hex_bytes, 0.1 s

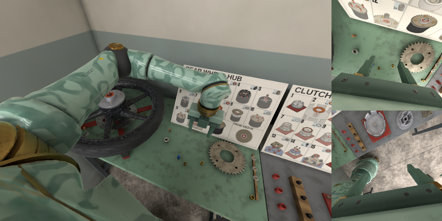R 522 190 -166, 0 100 1, 82 0 -57, 110. L 136 416 297, -1 100 -1, 92 1 -39, 64. Base. Head 35 45. Camera 531, 0 71 71, 100 0 0

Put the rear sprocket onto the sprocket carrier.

8008008008008008000007FC95585A8008008006B4800800800800800
